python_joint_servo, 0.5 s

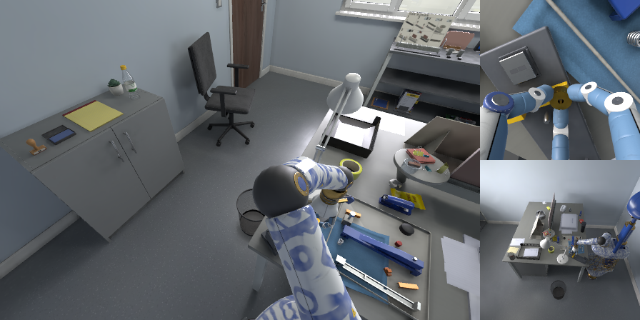R joints -62 57 -60 108 61 55 141, 485 141 46, 0 -1 -100, -98 -19 0, 18, tips 0 -16 146, 15 9 146, -14 9 146. Torso joints 478. Base. Head 31 46. Camera 9 193 764, 59 36 -72, 52 -85 0
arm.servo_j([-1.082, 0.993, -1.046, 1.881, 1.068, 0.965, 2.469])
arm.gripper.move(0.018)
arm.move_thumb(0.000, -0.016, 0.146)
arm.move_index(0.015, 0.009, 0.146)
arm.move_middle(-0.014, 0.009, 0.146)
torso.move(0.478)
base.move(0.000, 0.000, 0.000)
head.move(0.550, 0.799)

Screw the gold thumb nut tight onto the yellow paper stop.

arm.servo_j([-1.080, 0.991, -1.048, 1.878, 1.062, 0.968, 2.471])
arm.gripper.move(0.022)
arm.move_thumb(0.000, -0.019, 0.146)
arm.move_index(0.017, 0.011, 0.146)
arm.move_middle(-0.016, 0.011, 0.146)
